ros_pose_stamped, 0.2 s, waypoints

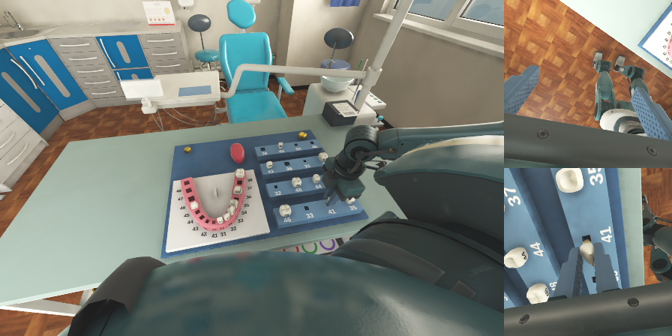R 242 -389 72, 0 0 -100, -95 33 0, 15. L 361 321 471, 0 0 -100, 0 -100 0, 110. Base. Head -30 48. Camera 97 -40 538, 58 -33 -74, -50 -87 0
right_pose: {position: {x: 0.2415, y: -0.3890, z: 0.0722}, orientation: {x: 0.581, y: -0.814, z: -0.002, w: 0.000}}
right_gripper: {position: 0.0148}
left_pose: {position: {x: 0.3608, y: 0.3207, z: 0.4706}, orientation: {x: 1.000, y: 0.001, z: 0.000, w: 0.000}}
left_gripper: {position: 0.1100}
base: {forward: 0.0000, left: 0.0000, turn_left: 0.000}
head: {pan: -0.525, tilt: 0.839}

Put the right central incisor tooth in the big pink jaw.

right_pose: {position: {x: 0.2490, y: -0.3746, z: 0.1122}, orientation: {x: 0.577, y: -0.817, z: -0.001, w: 0.003}}
right_gripper: {position: 0.0079}
left_pose: {position: {x: 0.3608, y: 0.3208, z: 0.4706}, orientation: {x: 1.000, y: 0.001, z: 0.000, w: 0.000}}
base: {forward: 0.0002, left: 0.0000, turn_left: 0.000}
head: {pan: -0.522, tilt: 0.838}
